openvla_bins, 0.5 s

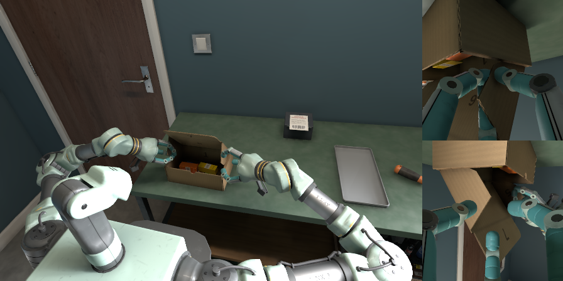R 58 75 897, -59 -7 81, -81 3 -59, 42, tips 0 -29 147, 25 14 147, -25 15 147. L -154 53 1030, 67 20 72, -72 -8 69, 4, tips 0 11 146, 5 -4 146, -2 -13 145. Base. Camera 1580, -9 -79 -61

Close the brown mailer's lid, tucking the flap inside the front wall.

133 95 120 151 62 117 76 128 128 128 128 128 128 128 128 128 128 128 128 128 128 128 0 128 128 128 128 128 128 128 128 128 128 128 128
